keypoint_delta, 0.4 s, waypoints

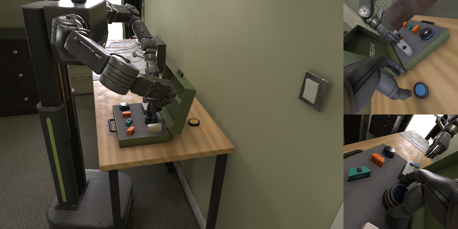R -65 622 1072, -14 99 -3, -26 -1 97, 53, tips 13 4 104, 21 70 105, 5 70 105, -9 36 47, -18 35 43. L -92 578 1356, 0 100 0, -26 0 96, 43, tips 13 -12 105, 20 -68 106, 6 -67 106, -8 -34 55, -18 -33 50. Base. Camera 1485, 2 49 87, 100 -4 0

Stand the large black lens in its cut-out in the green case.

R500477500501500491497500508t500495500i500507500m500507500r500499501l501499501 L501555505496500515505499482t500509500i500492499m500492500r500500500l500500500 B500500500
